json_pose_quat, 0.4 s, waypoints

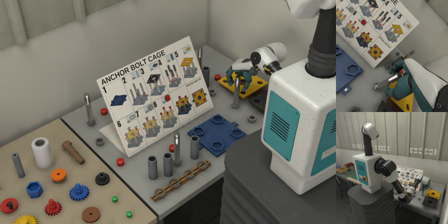R 541 -268 112, 9 3 -100, 94 34 9, 39, tips 15 20 124, 24 74 125, 6 75 125, -10 40 66, -21 39 60. Base. Camera -537 709 1237, 64 -39 -66, -54 -84 -2
{"arm": {"position": [0.541, -0.268, 0.112], "rotation": [0.028, 0.573, 0.819, 0.035], "gripper": 0.039, "thumb": [0.015, 0.020, 0.124], "index": [0.024, 0.074, 0.125], "middle": [0.006, 0.075, 0.125], "ring": [-0.010, 0.040, 0.066], "little": [-0.021, 0.039, 0.060]}, "base": [0.000, 0.000, 0.000]}

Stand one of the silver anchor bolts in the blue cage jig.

{"arm": {"gripper": 0.010, "thumb": [0.017, 0.040, 0.124], "index": [0.022, 0.064, 0.126], "middle": [0.003, 0.064, 0.127], "little": [-0.022, 0.039, 0.060]}}
